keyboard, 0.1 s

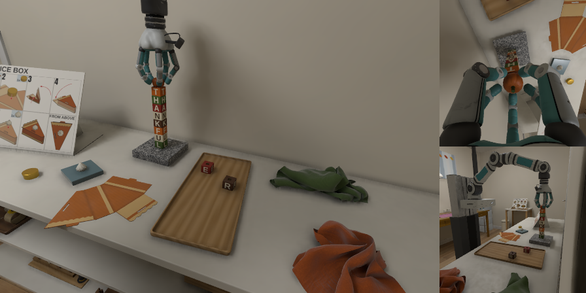R -192 154 759, 0 100 0, -100 0 -3, 44, tips 0 -30 146, 29 -10 146, 18 24 147, -17 24 146, -29 -10 146. Base. Camera 431, 3 45 89, 100 -7 0

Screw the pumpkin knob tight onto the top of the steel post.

> q11 x5 thumb 0 4 0 index -4 0 0 middle -3 -3 0 ring 2 -3 0 little 3 1 0
